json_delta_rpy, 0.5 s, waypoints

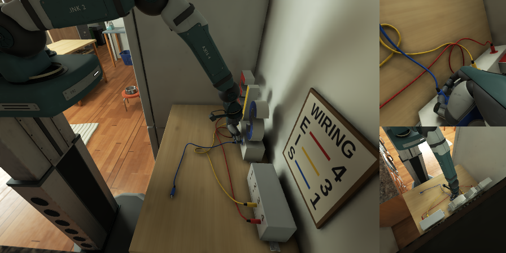R 669 77 33, 36 -55 -76, 3 82 -58, 0, tips 18 36 106, 19 56 108, 6 46 62. Base. Camera 503 -454 541, -5 78 -62, 100 5 -3

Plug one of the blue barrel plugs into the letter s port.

{"arm": {"position": {"x": 10.2, "y": 2.6, "z": 5.8}, "rotation": {"roll": 0.0, "pitch": -0.3, "yaw": 0.0}, "thumb": {"thumb_x": 2.0, "thumb_y": 21.5, "thumb_z": -13.5}, "index": {"index_x": 5.0, "index_y": -21.5, "index_z": -18.5}, "middle": {"middle_x": 0.0, "middle_y": 0.0, "middle_z": 0.1}}, "base": {"forward": 0.1, "left": 0.0, "turn_left": 0.0}}
